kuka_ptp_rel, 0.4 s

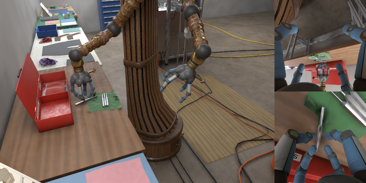R joints 6 -42 81 94 42 -87 -27, -212 -665 902, 1 0 -100, 51 -86 1, 39, tips 0 -29 179, 29 0 179, 0 29 179, -29 0 179. L joints -52 55 -37 26 61 -82 -147, 331 -480 983, -49 -14 -86, 78 -51 -36, 160, tips 0 89 179, 90 0 179, 0 -90 179, -90 0 179. Torso joints 601. Base. Camera 654 -1505 1599, -42 75 -51, 88 47 -3

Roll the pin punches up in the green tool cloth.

R: PTP_REL {A1 -0.95, A2 1.84, A3 1.68, A4 -3.36, A5 -1.68, A6 1.22, A7 4.89}
R: GRIP(32.2)
R: SET_thumb({thumb_x 0.0, thumb_y 1.5, thumb_z -0.5})
R: SET_index({index_x -3.8, index_y 0.0, index_z -0.9})
R: SET_middle({middle_x 0.0, middle_y -3.9, middle_z -1.0})
R: SET_ring({ring_x 3.2, ring_y -0.2, ring_z -0.9})
L: PTP_REL {A1 0.04, A2 -0.05, A3 -0.01, A4 0.11, A5 -0.01, A6 -0.03, A7 0.03}
L: GRIP(159.5)
